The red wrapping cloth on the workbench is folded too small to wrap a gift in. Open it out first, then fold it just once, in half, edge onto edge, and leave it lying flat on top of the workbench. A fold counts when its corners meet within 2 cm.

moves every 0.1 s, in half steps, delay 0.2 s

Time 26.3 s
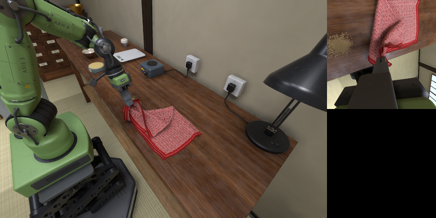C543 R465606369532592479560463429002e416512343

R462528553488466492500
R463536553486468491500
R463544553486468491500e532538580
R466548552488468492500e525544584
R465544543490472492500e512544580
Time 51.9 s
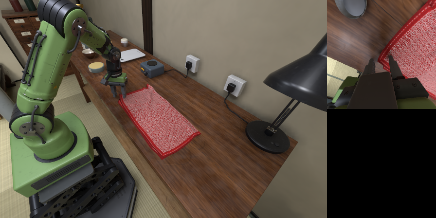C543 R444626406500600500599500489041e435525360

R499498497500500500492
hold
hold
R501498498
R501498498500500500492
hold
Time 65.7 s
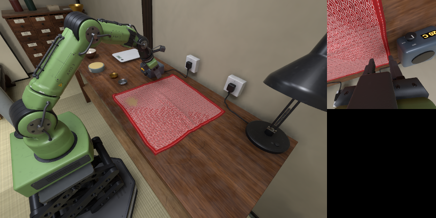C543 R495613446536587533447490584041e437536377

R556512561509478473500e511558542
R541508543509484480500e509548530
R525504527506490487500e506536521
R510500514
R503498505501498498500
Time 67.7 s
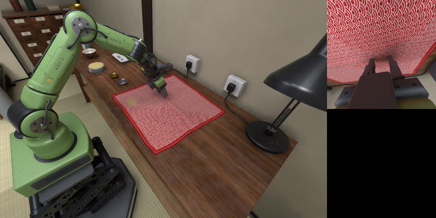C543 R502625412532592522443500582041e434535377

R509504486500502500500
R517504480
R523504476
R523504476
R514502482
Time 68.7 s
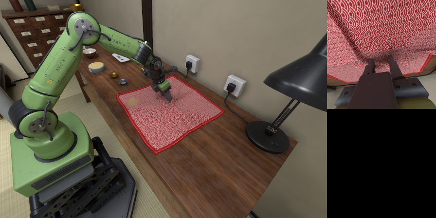C543 R507623407531592522443500582041e438535374

R520488593514490484500
R520496599516490482500
R519496601517490480500
R520494599517490480500
R520494599517490480500
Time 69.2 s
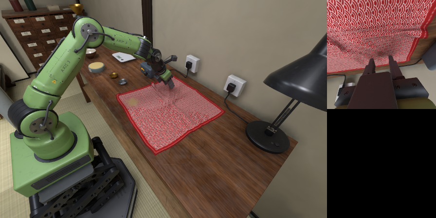C543 R512619429541585534437499578041e438539379

R522494600517490480500e508558540
R521494595516490482500e508564540
R513496576513490485500e506554532
R508494551509494490500e506540521
R504496525e505524510
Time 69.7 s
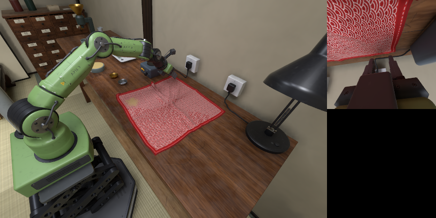C543 R517618456550572549430500571041e440553389

R502496507503498497500
hold
hold
R496498475497502503500
R492498449493506508500
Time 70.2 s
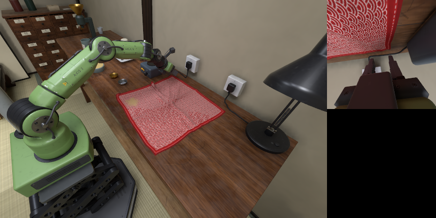C543 R518618461551568553428500570041e440558392

R485496419489508513500
R481498399484510518500
R478498387483512520500
R476500387482512522500
R475498384482510522500
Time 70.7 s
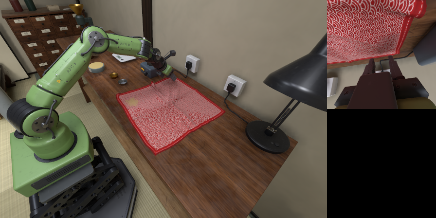C543 R515618443547578543433499574041e437548388

R477500385482510522500
R478502389483512520500
R479510398484510518500
R486528428487506513500
R490546459493504508500
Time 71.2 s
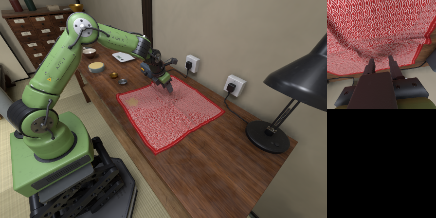C543 R508619414535590526441499581041e435537379

R496542482
R498524493
R495508503
R488504511
R479504520
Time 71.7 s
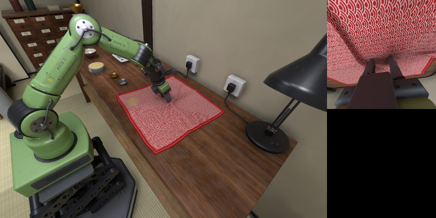C543 R507627406531593521443500582041e437538379

R473504525
R475504523
R482500517
R490484511
R496466511503498499500
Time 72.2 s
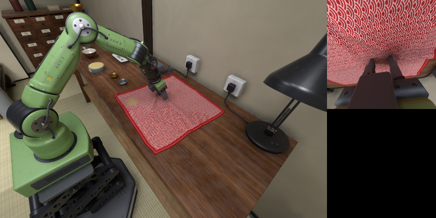C543 R502627411531593521443500582041e434538381

R508454532506494494500
R518458561510490489500
R524474588513486485500
R527488604518482483500
R529494609520480479500
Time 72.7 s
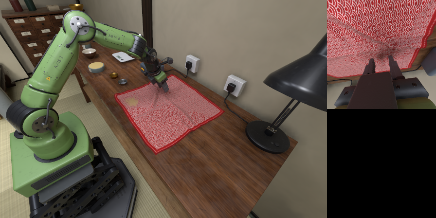C543 R504619421535590528439499579041e432536381

R529494609520480479500
R529492609521482480500
R529492602521482480500
R523492583516486482500
R516494560512490489500
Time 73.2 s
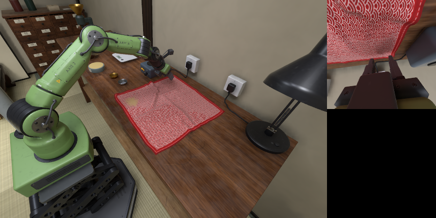C543 R512618450543576548426499567041e437548387

R508494532508494494500
hold
hold
hold
R506508515503496499500e510532509
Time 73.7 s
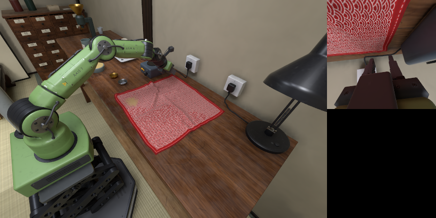C543 R515617462544570556422500562041e441556390

R513520532504492495500e525560514
R518536548504490495500
R520538547506490496500
R515530530
R507518511504498499500
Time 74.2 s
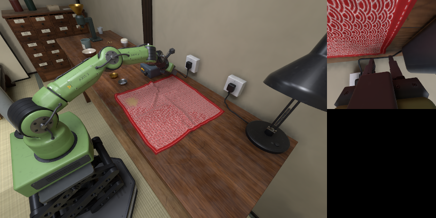C543 R518623470543567560418501558041e446567392

hold
hold
hold
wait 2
R501506496499500502494
R502506494499500502489
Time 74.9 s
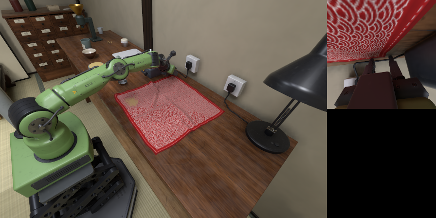C543 R519626472543565563417500556041e451577390

R505506491
R505506491499500502485
R503506492
R500506494499500502493
R503506492
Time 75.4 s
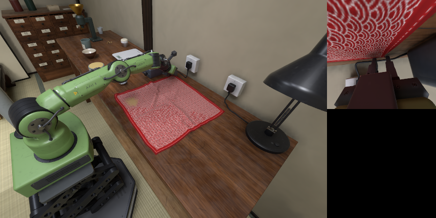C543 R521626472543565563417500556026e452579389

R503506492499500502496
R505506491
R503506491
hold
R501506492497502501493
